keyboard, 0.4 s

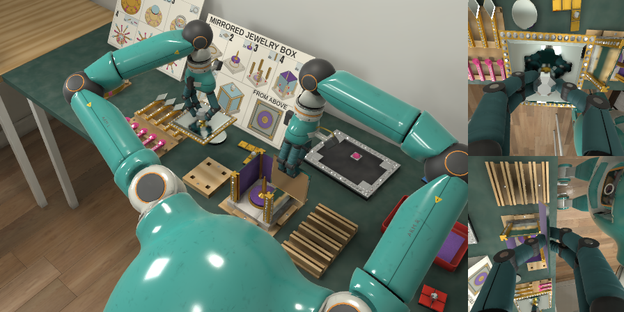R 129 763 737, -14 99 -10, -63 -16 -76, 0, tips 0 -7 144, 12 8 146, -12 8 146. L -89 804 984, 0 100 0, 76 0 -65, 22, tips 0 19 144, 12 -19 146, -12 -20 146. Base. Camera 1798, 0 70 71, 100 0 0

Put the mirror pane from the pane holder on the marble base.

R> a64 f6 w52 i2 j1 L> x15
